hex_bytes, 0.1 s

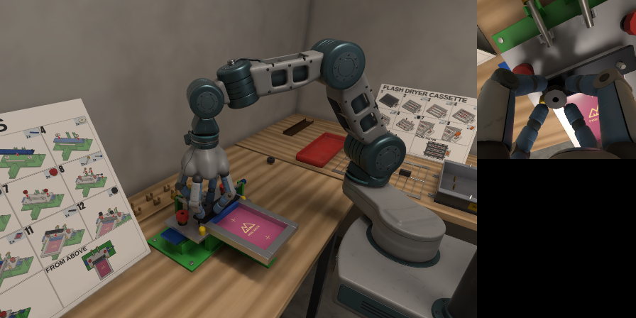R -59 424 603, 1 100 0, 97 -1 -26, 40, tips 0 -30 157, 30 0 157, 0 29 157, -30 0 157. Base. Camera 551, 2 44 90, 100 -5 0

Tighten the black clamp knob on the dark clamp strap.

7FF8028047FD8017D4CC7800800800800800800800800800800800800800800800
